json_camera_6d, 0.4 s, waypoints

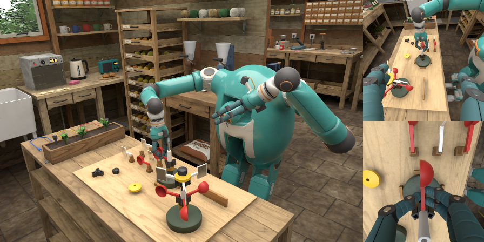R -85 156 1244, 12 94 33, 68 -32 66, 4, tips 0 -12 145, 12 9 147, -12 8 147. L 168 -21 956, -59 42 69, 70 -18 70, 126, tips 0 75 145, 12 -74 147, -12 -74 147. Base. Camera 715, -3 -93 -36
{"right": {"position": [-0.085, 0.156, 1.244], "rotation": [-0.722, -0.140, 0.678, 0.681, -0.319, 0.659], "gripper": 0.004, "thumb": [0.000, -0.012, 0.145], "index": [0.012, 0.009, 0.147], "middle": [-0.012, 0.008, 0.147]}, "left": {"position": [0.168, -0.021, 0.956], "rotation": [-0.417, -0.889, 0.188, 0.696, -0.179, 0.696], "gripper": 0.126, "thumb": [0.000, 0.075, 0.145], "index": [0.012, -0.074, 0.147], "middle": [-0.012, -0.074, 0.147]}, "base": [0.000, 0.000, 0.000]}

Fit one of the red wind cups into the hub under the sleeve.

{"right": {"position": [-0.084, 0.156, 1.244], "rotation": [-0.722, -0.141, 0.677, 0.681, -0.319, 0.660], "gripper": 0.018, "thumb": [0.000, -0.021, 0.146], "index": [0.012, 0.019, 0.147], "middle": [-0.012, 0.020, 0.147]}, "left": {"position": [0.168, -0.021, 0.955], "rotation": [-0.419, -0.889, 0.184, 0.693, -0.181, 0.698], "gripper": 0.126, "thumb": [0.000, 0.075, 0.145], "index": [0.012, -0.074, 0.147], "middle": [-0.012, -0.074, 0.147]}, "base": [0.000, 0.000, 0.000]}
